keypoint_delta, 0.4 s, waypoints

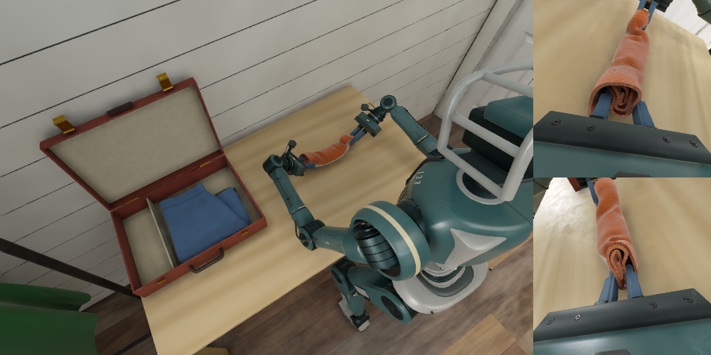R 286 968 798, -71 59 -39, -43 8 90, 14. L 93 972 686, 71 59 39, 57 -14 -81, 32. Base. Camera 1006, -8 84 54, 100 9 0

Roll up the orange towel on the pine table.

R500500500498502504502501496 L486499493497501503502500496 B500500500
